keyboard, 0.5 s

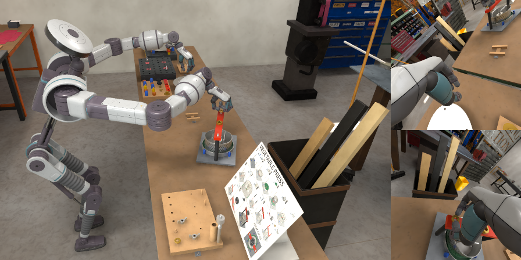R 181 931 1652, 3 100 1, 92 -3 -39, 9, tips 24 36 134, 27 75 136, 9 55 79. L -47 914 2261, 0 100 1, -89 0 45, 16, tips 21 -40 153, 30 -76 155, 6 -76 155. Base. Camera 1107, 1 54 84, 100 -3 0

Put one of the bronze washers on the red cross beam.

R> f10 x9
